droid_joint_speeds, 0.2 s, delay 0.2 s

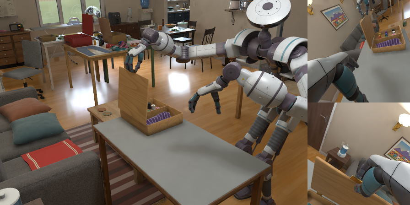R joints 93 50 -43 93 58 -75 18, 871 -337 408, 18 1 -98, 96 20 18, 13, tips 21 41 153, 30 75 154, 6 75 155. L joints 80 55 -41 118 71 -78 11, 678 208 304, 1 1 -100, -78 63 0, 112, tips 21 8 153, 30 -124 155, 6 -124 154. Torso joints 458. Base. Camera 1440 1294 915, -36 -84 -40, -91 41 -3

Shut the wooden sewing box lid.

[-0.30, 0.32, 0.12, 0.47, -0.11, 0.24, 0.22, 0.89, 0.000, 0.000, 0.000, 0.000, 0.000, 0.000, 0.000, 0.002, 0.006, 0.00, 0.00, 0.00, 0.00, 0.00, 0.00, 0.00, 0.06, 0.000, 0.000, 0.000, 0.000, 0.000, 0.000, 0.000, 0.000, 0.000, 0.001, 0.000, 0.000, 0.00]
